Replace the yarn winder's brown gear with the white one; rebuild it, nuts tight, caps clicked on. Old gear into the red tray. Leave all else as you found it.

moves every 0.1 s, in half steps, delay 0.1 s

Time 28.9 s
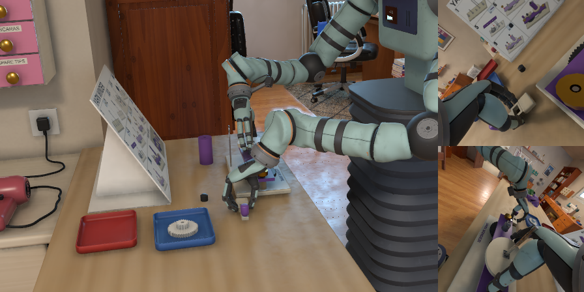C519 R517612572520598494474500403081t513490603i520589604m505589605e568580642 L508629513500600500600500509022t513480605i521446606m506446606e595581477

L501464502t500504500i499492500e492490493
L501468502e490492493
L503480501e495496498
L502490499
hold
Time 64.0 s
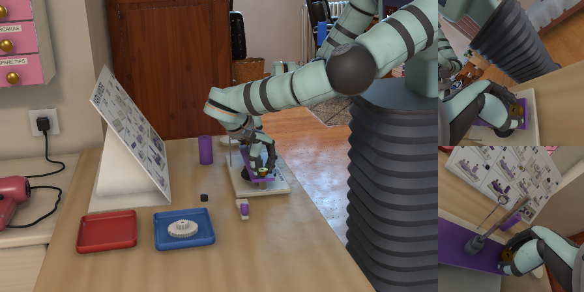C519 R516617587500600500405500532022t513520605i520555606m505555605e576584644 L521617533500600500425500434022t512479604i521445606m506444606e559550484

R502496499500416500500t501518495i499491498m500494498 L502496499500416500500t502483495i499507498
R503496501499398498500i499491498 L502496499500400500500t503483495i499508498
R503496501499392498500m500494498 L502496499501394502500
R503496501499392498500 L502498499501392502500
R504496500498396496500 L504498498501396502500m500507498
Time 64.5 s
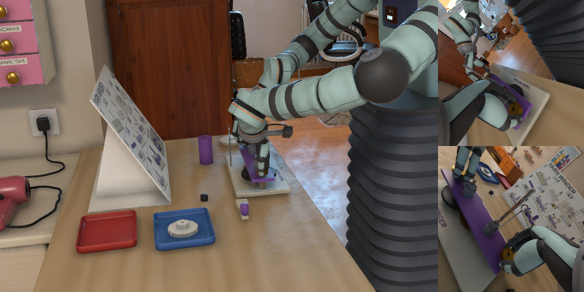C519 R516617587500600501412500453019t513523604i520555606m505554605e566566666 L521617533500600498496498400019t512476604i521445605m505445605e570549467

R504498500498402496500 L504496500503404501500e531506472
R503498501499406498500 L505496502503406501500e545550488
R501496502499406498500 L505498502501404502500
R501496502499400498500 L503496501499398503500
R503496501499394498500 L503496501499392503500
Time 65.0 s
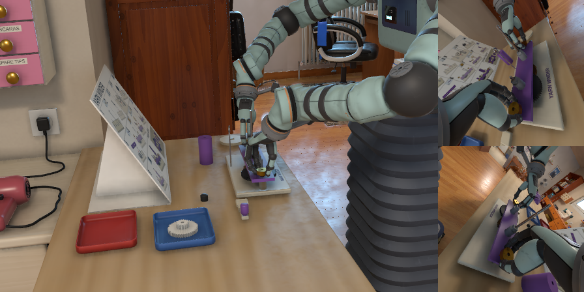C519 R516617587500600501486501401018t512524604i520555606m505555605e552547668 L521617533502600500579499438019t511476604i521445605m505445605e580556460

R504496500499390498500 L501496502499390503500
R504496500499392498500t503515495i498489496 L501496502499390503500
R504496500499402498500 L503496501496400502500
R504496500500420500500 L503496501496418502500
R503494501503446501500 L503496501496446502500
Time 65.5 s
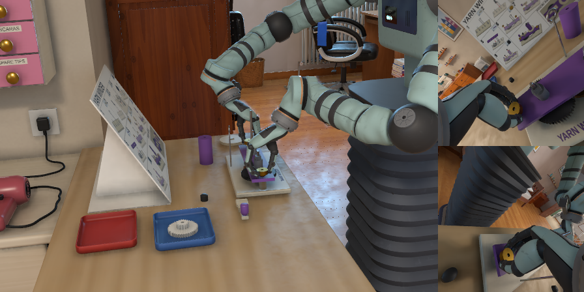C519 R516617587500600499576499435019t512523604i519555605m505554605e544549649 L521617533501600501594499533018t512476604i521445605m505446605e588579480

R503494501503476501500t504517495i499491498 L503496501496476502500
L503496501t503486496i498507498m500505498
Lt503489497i498506498m500504498
hold
hold
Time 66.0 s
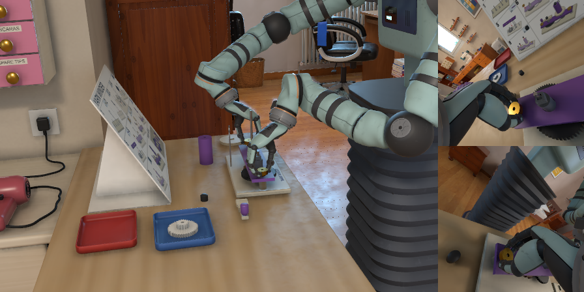C519 R516617587500600500590500456019t513523604i519555606m505554605e542549642 L521617533500600500584500555019t512477604i520445605m505446605e590584490

hold
L503494501
hold
hold
R503496501500500500500 Lt502487497i499508498
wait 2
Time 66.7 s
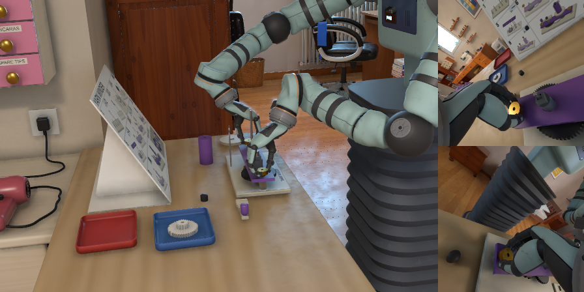C519 R516617587501600500590499456019t513523604i519555606m505554605e542549642 L521617533500600500584500555019t513477604i520445605m505446605e590584490

hold
R503496503501504502500t502514496i499492497m500495498 L503496501500502500500t501489497i499507498
R503496503501508502500t501506499i500496499m500498499 L503496501500506500500t501496499i499503499m500502499
R503496503501514502500t500499500i500501500m500501500 L503494501500512500500t500501500i500499500m500499500
R503496503501522502500 L503494501500520500500t500501500i500499500
R503496501500546500500t501499500i500502500m500502500 L503496501500542500500t500502500i500499500m500498500
